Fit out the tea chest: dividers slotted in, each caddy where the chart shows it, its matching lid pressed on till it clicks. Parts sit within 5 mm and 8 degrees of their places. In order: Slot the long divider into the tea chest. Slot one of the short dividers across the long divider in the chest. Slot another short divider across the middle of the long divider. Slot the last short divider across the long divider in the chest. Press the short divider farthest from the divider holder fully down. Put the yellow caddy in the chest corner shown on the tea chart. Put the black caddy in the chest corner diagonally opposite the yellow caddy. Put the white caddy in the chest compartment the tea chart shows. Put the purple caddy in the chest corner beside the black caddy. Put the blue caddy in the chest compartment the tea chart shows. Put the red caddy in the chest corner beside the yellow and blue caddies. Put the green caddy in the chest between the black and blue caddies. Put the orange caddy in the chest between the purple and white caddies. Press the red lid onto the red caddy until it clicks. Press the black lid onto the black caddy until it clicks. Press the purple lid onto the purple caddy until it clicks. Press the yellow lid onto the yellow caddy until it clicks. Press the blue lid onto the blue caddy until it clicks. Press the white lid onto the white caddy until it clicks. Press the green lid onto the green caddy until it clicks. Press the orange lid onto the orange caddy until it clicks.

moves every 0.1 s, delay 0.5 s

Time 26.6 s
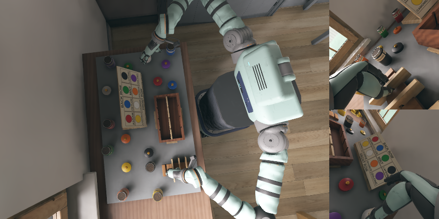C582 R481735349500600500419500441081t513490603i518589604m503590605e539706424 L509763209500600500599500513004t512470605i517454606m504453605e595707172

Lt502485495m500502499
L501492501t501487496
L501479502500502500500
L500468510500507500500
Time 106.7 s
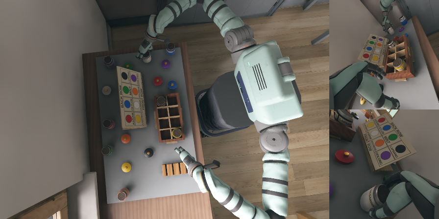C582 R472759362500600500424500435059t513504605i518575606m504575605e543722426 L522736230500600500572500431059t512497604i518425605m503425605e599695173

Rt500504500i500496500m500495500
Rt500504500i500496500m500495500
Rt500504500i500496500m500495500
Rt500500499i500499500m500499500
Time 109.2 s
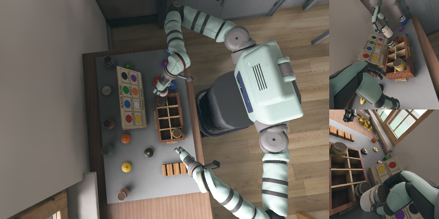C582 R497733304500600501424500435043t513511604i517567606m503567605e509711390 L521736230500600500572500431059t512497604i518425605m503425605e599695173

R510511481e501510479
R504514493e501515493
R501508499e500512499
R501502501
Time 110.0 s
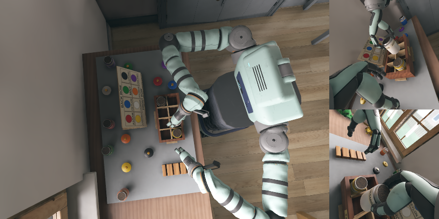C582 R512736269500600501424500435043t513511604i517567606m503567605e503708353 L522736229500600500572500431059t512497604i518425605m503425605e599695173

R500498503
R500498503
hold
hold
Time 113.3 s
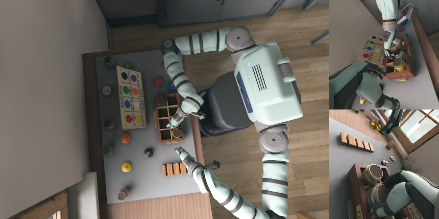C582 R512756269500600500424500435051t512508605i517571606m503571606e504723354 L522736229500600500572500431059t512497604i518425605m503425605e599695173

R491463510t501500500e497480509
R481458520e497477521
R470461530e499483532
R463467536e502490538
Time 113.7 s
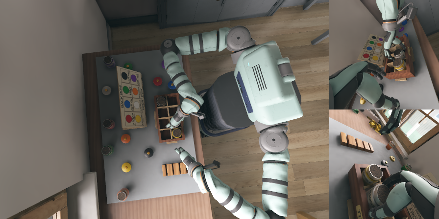C582 R512756270500600500424500435060t512503605i518575606m503576606e504723354 L522736229500600500572500431059t512497604i518425605m503425605e599695173

R459473540e505495539
R457477542e507499537
R456481542
R456484542
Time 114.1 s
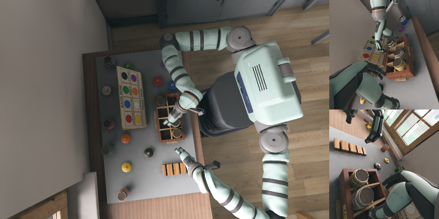C582 R507741274500600500424500435060t513503605i518575606m503576606e503714359 L522736229500600500572500431059t512497604i518425605m503425605e599695173

R456488543
R456491543
R455493544
R455496544e504507508
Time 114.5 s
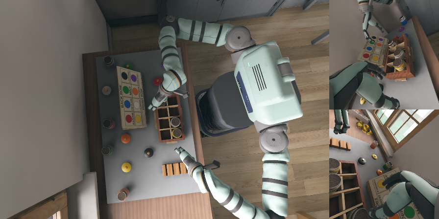C582 R489729291500600500424500435060t513503605i518575606m503576606e504710376 L522736230500600500572500431059t512497604i518425605m503425605e599695173

R455499543e502508503
R455503543e500506499
R455508542
R456513541
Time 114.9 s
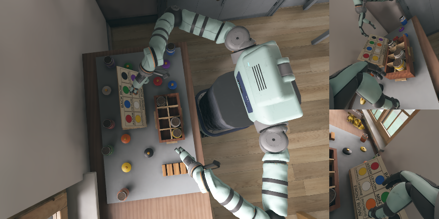C582 R468724309501600500424500435060t513503605i518575606m503576606e508711388 L522736230500600500572500431059t512497604i518425605m503425605e599695173

R459521540
R462529536
R470537528
R480542519
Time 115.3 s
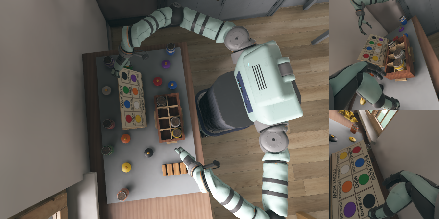C582 R447724329501600500424500435060t513503605i518575606m503576606e510713391 L522736230500600500572500431059t512497604i518425605m503425605e599695173

R490537510
R497528503
R501514500
R502503499
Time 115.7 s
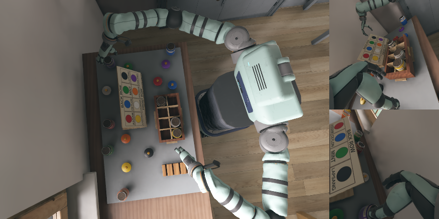C582 R428733346501600499424500435060t513503605i518575606m503576606e508715387 L522736230500600500572500431059t512497604i518425605m503425605e599695173

hold
hold
hold
hold
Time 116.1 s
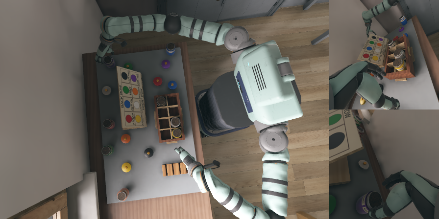C582 R422749352500600500424500435060t513503605i518575606m503576606e508721384 L521736230500600500572500431059t512497604i518425605m503425605e599695173

R502498499
R502498498
R502498498
hold
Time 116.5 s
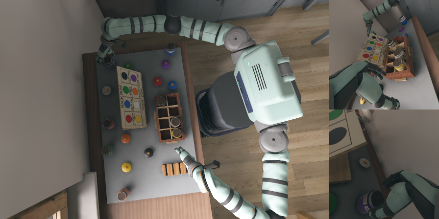C582 R422751352500600500424500435060t513503605i518575606m503576606e508721384 L522736230500600500572500431059t512497604i518425605m503425605e599695173

hold
R499505504
R497511506
R498514504
R500514502
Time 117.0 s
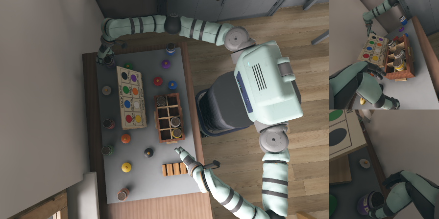C582 R422751351500600500424500435060t513503605i518575606m503576606e508722384 L522736230500600500572500431059t512497604i518425605m503425605e599695173

R502510501
R502506500
hold
R502499500
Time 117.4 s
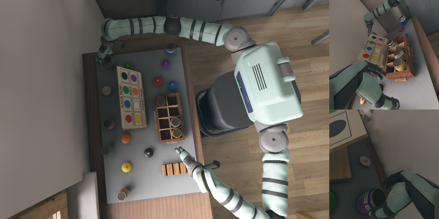C582 R421754353500600500424500435060t513503605i518575606m503576606e508722383 L522736230500600500572500431059t512497604i518425605m503425605e599695173

hold
hold
Rt500503500i500499500m500497500
Rt500505500i500497500m500495500
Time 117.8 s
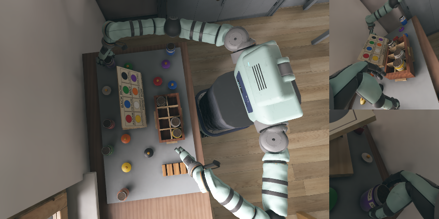C582 R420759353500600500424500435060t513503605i518575606m503576606e508724383 L522736230500600500572500431059t512497604i518425605m503425605e599695173

hold
Rt500505500i500497500m500495500
Rt500504500i500497500m500495500
Rt500504500i500497500m500495500
Rt500504500i500496500m500495500
Rt500499500i500496500m500499500
Ri500496500
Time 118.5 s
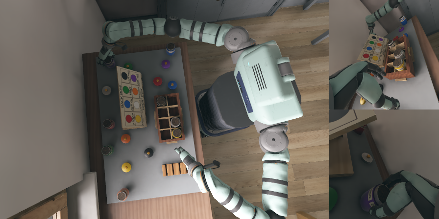C582 R420759353500600500424500435053t513507605i517573606m503572606e508725383 L522736230500600500572500431059t512497604i518425605m503425605e599695173

Ri500495500
Rt500504500i500499500m501498500
Rt500512499i500496499m501496499
Rt501518498i500492499m500494499
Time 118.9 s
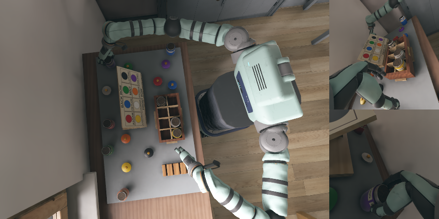C582 R420759353500600500424500435046t513510605i517569606m503567606e508725383 L522736230500600500572500431059t512497604i518425605m503425605e599695173

Rt501518497i500491498m500494498
R502496500t501518497i500489498m500492498
R505486501
R511475502499499500500
R526469504499497500500
R542467504500495500500
R552470502500494500500
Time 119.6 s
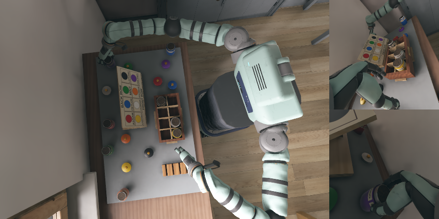C582 R420759353500600500424500435043t513511605i518567605m503566606e508725383 L522736230500600500572500431059t512497604i518425605m503425605e599695173

R556475498500493499500
R558478493500492499500
R558481488499491499500
R557483483499490498500
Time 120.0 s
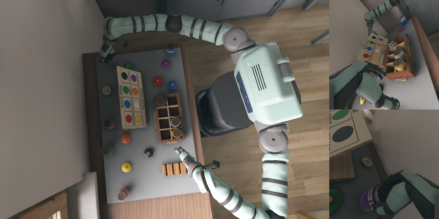C582 R426750354500600500426500433043t513511604i518567605m503566605e511724390 L521736230500600500572500431059t512497604i518425605m503425605e599695173

R556484478499490498500
R554486473499489499500
R552487469500489499500
R549489464500490498500
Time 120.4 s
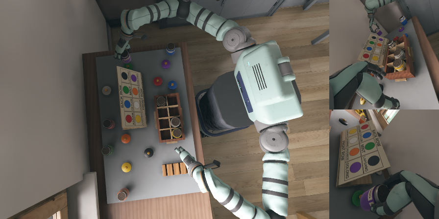C582 R449739353498600501433499426043t513511604i518567605m503566605e522722408 L522736230500600500572500431059t512497604i518425605m503425605e599695173

R546490459499490499500
R541492455499491499500
R537494452499492499500
R533496449499493499500e468505462
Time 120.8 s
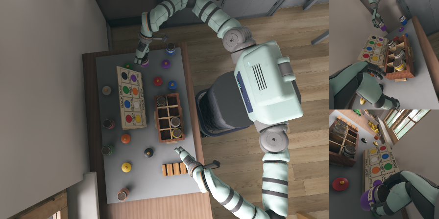C582 R474733344499600500445499417043t513511604i518567605m503566605e529716416 L522736230500600500572500431059t512497604i518425605m503425605e599695173

R529499448499493500500e468507455
R522504453499495500500e474508457
R516508462499497500500e481509463
R510513477
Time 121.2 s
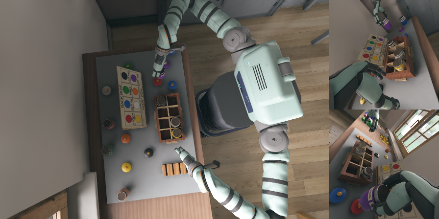C582 R494730326500600500457500410043t513511604i518567605m503566605e524713412 L522736230500600500572500431059t512497604i518425605m503425605e599695173

R504515490
R501509497
R501502500
hold
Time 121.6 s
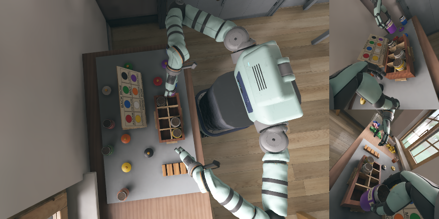C582 R506731305500600500466500406043t513511604i518567605m503566605e512715395 L521736230500600500572500431059t512497604i518425605m503425605e599695173

hold
hold
hold
hold
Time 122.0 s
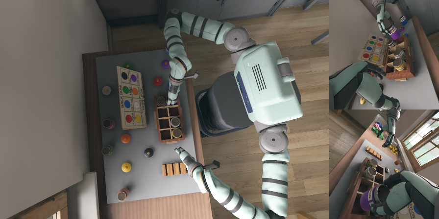C582 R508737298500600500467500406043t513511604i518567605m503566605e509719389 L522736230500600500572500431059t512497604i518425605m503425605e599695173

R500498502
hold
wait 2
R501504501
R501510502
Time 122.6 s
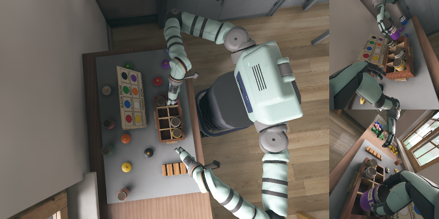C582 R508737298500600500467500406043t513511604i518567605m503566605e509719389 L522736230500600500572500431059t512497604i518425605m503425605e599695173

R501515502
R501516501
R501513500
R501509500
R501508501
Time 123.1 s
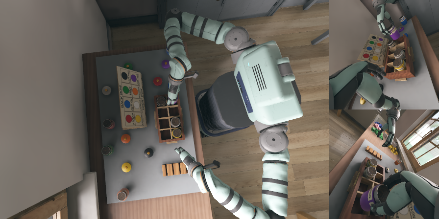C582 R508738298500600500467500406043t513511604i518567605m503566605e510720389 L522736230500600500572500431059t512497604i518425605m503425605e599695173

R501509501
R501513501e505516500
R501517501
R501515501
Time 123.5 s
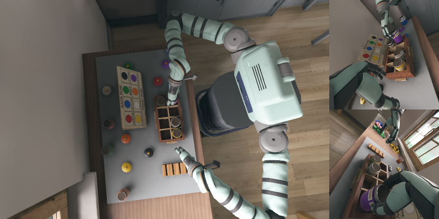C582 R508745299500600500467500406043t513511604i518567605m503566605e511725390 L522736230500600500572500431059t512497604i518425605m503425605e599695173

R501511500
R501506500
R501503501
R501501501
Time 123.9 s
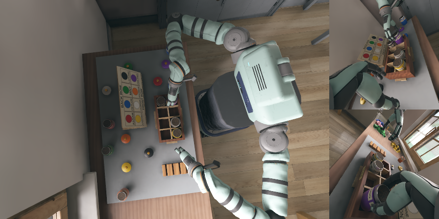C582 R508750299500600500467500406043t513511604i518567605m503566605e513729391 L522736230500600500572500431059t512497604i518425605m503425605e599695173

hold
hold
Rt501513498i499492499m501494499
Rt500504500i500497500m500498500
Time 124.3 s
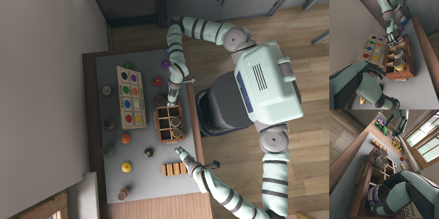C582 R508756299500600500467500406043t513511604i518567605m503566605e514734391 L522736230500600500572500431059t512497604i518425605m503425605e599695173

Rt500499500i500501500m500501500
Rt500499500i500501500
Rt500499500i500502500m500502500
Rt500498500i500502500m500502500
Rt500494500i500506500m500507500
Rt499494500i500507500m500507500
Ri500505500
hold
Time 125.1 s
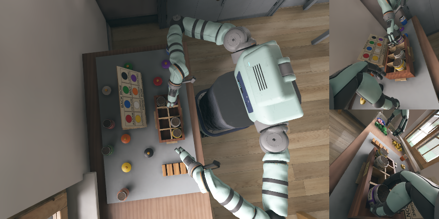C582 R508756299500600500467500406046t514509605i518568605m503567605e514734391 L522736230500600500572500431059t512497604i518425605m503425605e599695173

R501496500
R501487500
R501477503
R500474513500498500500
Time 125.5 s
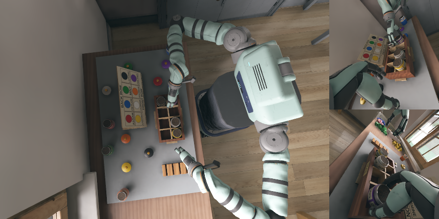C582 R508756299500600500467500406057t513504605i518574605m503574605e515734391 L522736230500600500572500431059t512497604i518425605m503425605e599695173

R500475526500496500500
R500480543500492500500e520486538
R500485556500489500500e532488547
R500489562500487499500e541487550
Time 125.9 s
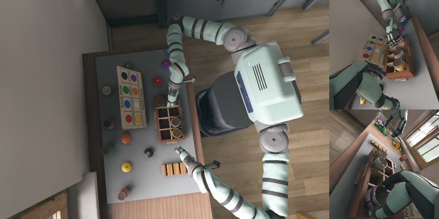C582 R508753299500600500467500406060t513503605i518575605m503575605e514733391 L522736230500600500572500431059t512497604i518425605m503425605e599695173

R499493564501485499500e545487545
R499497564501484500500e545491537
R500500563501484500500e542496529
R499503563501485500500e537503521
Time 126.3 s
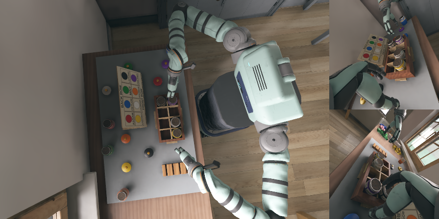C582 R507743313500600499476499403060t513503605i518575605m503575605e518724402 L522736229500600500572500431059t512497604i518425605m503425605e599695173

R499505563501486500500e532508515
R500510557501489499500
R500514548502493499500
R501517532502496500500
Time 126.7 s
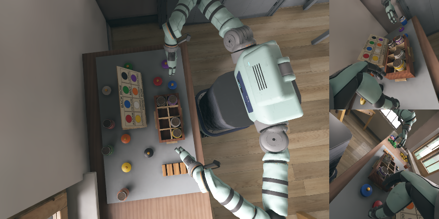C582 R507741341500600499498499400060t513503605i518575605m503575605e537719422 L522736230500600500572500431059t512497604i518425605m503425605e599695173

R501517516
R501511506
R501503502
hold
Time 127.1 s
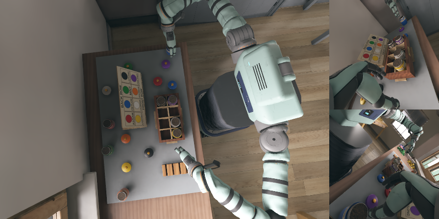C582 R506745366500600498516498401060t513503605i518575605m503575605e553723430 L522736230500600500572500431059t512497604i518425605m503425605e599695173

hold
R501505500
R501512500
R501514500
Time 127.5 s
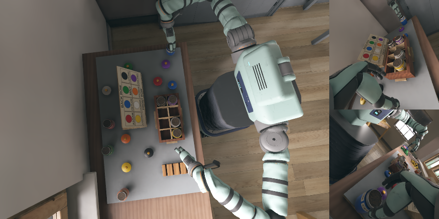C582 R506751373500600500519500402060t513503605i518575605m503575605e558727431 L521736230500600500572500431059t512497604i518425605m503425605e599695173

R501513500
R501510500
R502506500
R502502500
hold
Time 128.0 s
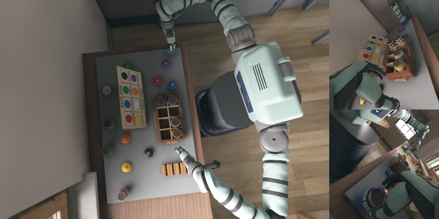C582 R505754373500600500519500402060t513503605i518575605m503575605e558729431 L522736230500600500572500431059t512497604i518425605m503425605e599695173

hold
hold
hold
Rt500505500i500495500m500495500
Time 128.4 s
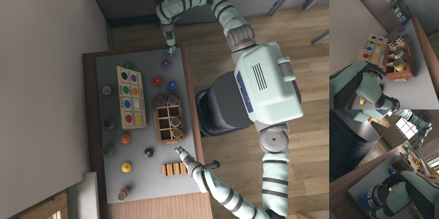C582 R506759373500600500519500402060t513503605i518575605m503575605e559732431 L522736230500600500572500431059t512497604i518425605m503425605e599695173

hold
Rt500505500i500495500m500495500
Rt500505500i500495500m500495500
Rt500504500i500495500m500495500
Rt500504500i500495500m500495500
Rt500499500i499500500m500495500
Rt500506500i499497500m500499500
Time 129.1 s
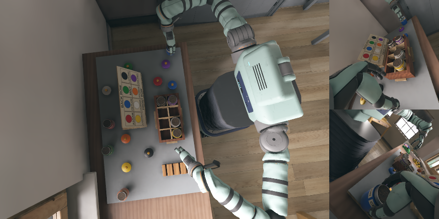C582 R506759373500600500519500402054t513506605i518572605m503572605e559732431 L522736230500600500572500431059t512497604i518425605m503425605e599695173

Rt500513499i499493499m500497499
Rt501519498i500490499m500496499
R501492498i500490499
R500480493t501517497i500488498m501493498e490491499
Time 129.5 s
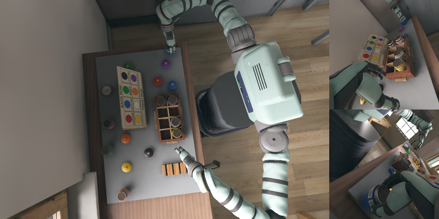C582 R506759373500600500519500402046t513509605i518568605m503567606e559732431 L522736230500600500572500431059t512497604i518425605m503425605e599695173

R499471481
R498468464
R497470450
R496474444e457484481
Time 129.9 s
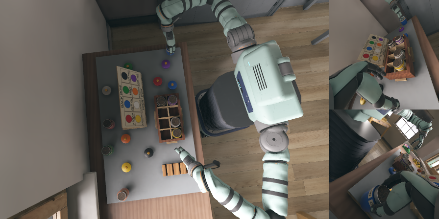C582 R506759373500600500519500402044t513511605i518567605m503567606e559732431 L522736230500600500572500431059t512497604i518425605m503425605e599695173

R496477441e453494473
R496480440e451500466
R496482439e451503459
R496484438e453504453
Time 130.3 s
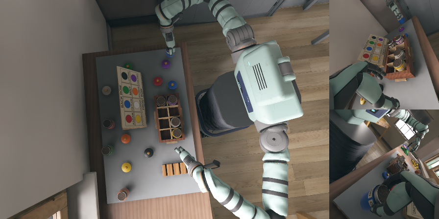C582 R505749364500600500519500402043t513511605i518566605m504566605e552725429 L522736230500600500572500431059t512497604i518425605m503425605e599695173

R496485437e457503448
R497487437e463502444
R497489437e468500442
R497490437e474499441
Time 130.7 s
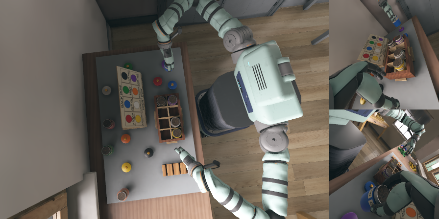C582 R503739339500600501519501402043t513511604i518566605m504566605e532720418 L521736230500600500572500431059t512497604i518425605m503425605e599695173

R496493437
R496495438
R497500444
R498503453
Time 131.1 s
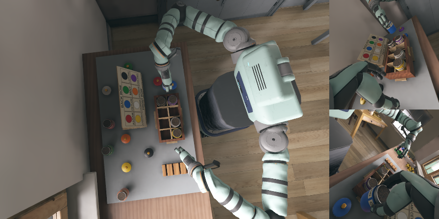C582 R501733311501600501519501402043t513511604i518566605m504566605e513720396 L521736230500600500572500431059t512497604i518425605m503425605e599695173

R499509467
R500514483
R500513494
hold
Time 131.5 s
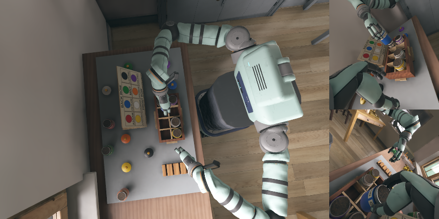C582 R499731284501600501519501402043t513511604i518566605m504566605e504718370 L522736229500600500572500431059t512497604i518425605m503425605e599695173

R501500500
hold
Rt502518497m500494499
R501501501
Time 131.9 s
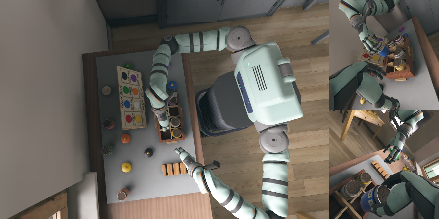C582 R498735268500600501519501402043t513511604i518566605m504566605e503720356 L522736229500600500572500431059t512497604i518425605m503425605e599695173

R501507501
R501512501
R501514501
R501513501
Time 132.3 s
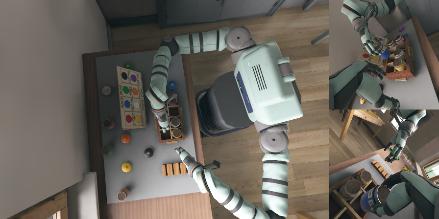C582 R498737268500600500519500402043t513511604i518566605m504566605e504721356 L522736229500600500572500431059t512497604i518425605m503425605e599695173

R502510501
R501508501e503511498
R501508501
R501511501
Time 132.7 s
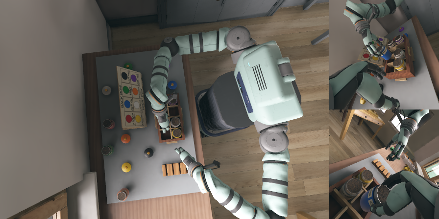C582 R498740267500600500519500402043t514511604i518566605m503566605e504724356 L522736229500600500572500431059t512497604i518425605m503425605e599695173

R501516502
R501516502
R501512501
R501509501
